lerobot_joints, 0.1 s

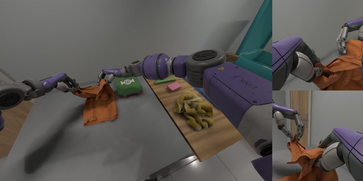R joints 112 20 -111 64 10 35 106, 579 102 929, -24 68 -70, 56 68 47, 0, tips 15 46 122, 24 56 126, 4 56 125, -13 50 122. L joints 51 59 -20 119 54 -53 34, 540 216 958, 24 -33 -91, -94 14 -30, 0, tips 16 -45 122, 20 -58 126, 4 -54 125, -13 -51 122. Torso joints 403. Base. Head -11 47. Camera 174 -16 1283, 67 -14 -73, -20 -98 0
{"right_j1.pos": 112.0, "right_j2.pos": 19.5, "right_j3.pos": -111.0, "right_j4.pos": 64.3, "right_j5.pos": 10.1, "right_j6.pos": 34.8, "right_j7.pos": 106.4, "right_grip.pos": 0, "right_thumb_x.pos": 14.9, "right_thumb_y.pos": 45.6, "right_thumb_z.pos": 121.9, "right_index_x.pos": 23.6, "right_index_y.pos": 56.3, "right_index_z.pos": 125.8, "right_middle_x.pos": 3.7, "right_middle_y.pos": 55.9, "right_middle_z.pos": 125.2, "right_ring_x.pos": -12.8, "right_ring_y.pos": 49.9, "right_ring_z.pos": 122.1, "left_j1.pos": 51.4, "left_j2.pos": 59.0, "left_j3.pos": -19.9, "left_j4.pos": 119.4, "left_j5.pos": 54.2, "left_j6.pos": -53.4, "left_j7.pos": 34.2, "left_grip.pos": 0, "left_thumb_x.pos": 16.3, "left_thumb_y.pos": -45.0, "left_thumb_z.pos": 121.5, "left_index_x.pos": 20.4, "left_index_y.pos": -58.5, "left_index_z.pos": 125.8, "left_middle_x.pos": 4.4, "left_middle_y.pos": -54.2, "left_middle_z.pos": 124.6, "left_ring_x.pos": -12.6, "left_ring_y.pos": -50.9, "left_ring_z.pos": 122.0, "t1.pos": 403.2, "forward.pos": 0.0, "left.pos": 0.0, "turn_left.pos": 0.0, "pan.pos": -11.4, "tilt.pos": 47.0}

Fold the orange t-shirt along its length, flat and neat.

{"right_j1.pos": 110.0, "right_j2.pos": 22.1, "right_j3.pos": -108.7, "right_j4.pos": 68.0, "right_j5.pos": 9.3, "right_j6.pos": 34.6, "right_j7.pos": 101.6, "right_grip.pos": 0, "right_thumb_x.pos": 18.9, "right_thumb_y.pos": 68.3, "right_thumb_z.pos": 109.8, "right_index_x.pos": 19.5, "right_index_y.pos": 36.9, "right_index_z.pos": 117.0, "right_middle_x.pos": 4.6, "right_middle_y.pos": 46.6, "right_middle_z.pos": 120.8, "right_ring_x.pos": -12.7, "right_ring_y.pos": 49.6, "right_ring_z.pos": 122.0, "left_j1.pos": 44.6, "left_j2.pos": 60.8, "left_j3.pos": -17.0, "left_j4.pos": 124.6, "left_j5.pos": 48.6, "left_j6.pos": -50.2, "left_j7.pos": 38.3, "left_grip.pos": 0, "left_thumb_x.pos": 19.2, "left_thumb_y.pos": -68.2, "left_thumb_z.pos": 109.4, "left_index_x.pos": 19.7, "left_index_y.pos": -38.0, "left_index_z.pos": 116.7, "left_middle_x.pos": 4.9, "left_middle_y.pos": -46.3, "left_middle_z.pos": 120.4, "left_ring_x.pos": -12.6, "left_ring_y.pos": -50.9, "left_ring_z.pos": 122.0, "t1.pos": 403.2, "forward.pos": 0.1, "left.pos": 0.2, "turn_left.pos": 0.0, "pan.pos": -11.3, "tilt.pos": 47.0}
